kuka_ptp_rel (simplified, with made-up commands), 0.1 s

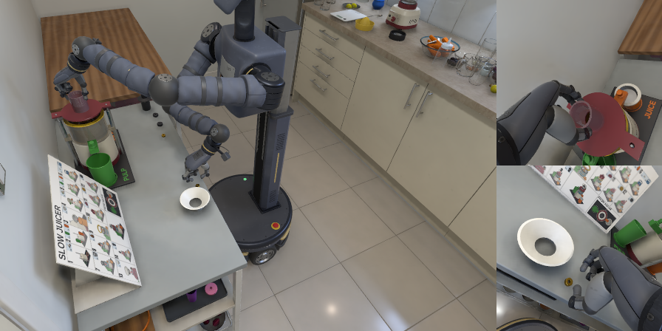R joints 49 -11 -99 99 12 -108 102, 324 165 777, 4 0 -100, 100 0 4, 16, tips 17 25 106, 17 69 108, 6 44 74, -10 40 66, -22 39 60. L joints 98 -6 -83 51 77 -66 26, 654 -145 1066, 0 -1 -100, -84 55 -1, 47, tips 15 -14 124, 24 -77 125, 6 -77 125, -10 -43 56, -22 -42 51. Torso joints 657. Base. Camera 560 1033 1718, -34 -63 -69, -90 44 4

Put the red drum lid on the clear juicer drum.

R: GRIP(15.7)
L: PTP_REL {A1 -0.34, A2 0.06, A3 -0.13, A4 0.15, A5 -0.24, A6 0.25, A7 0.13}
L: GRIP(32.4)
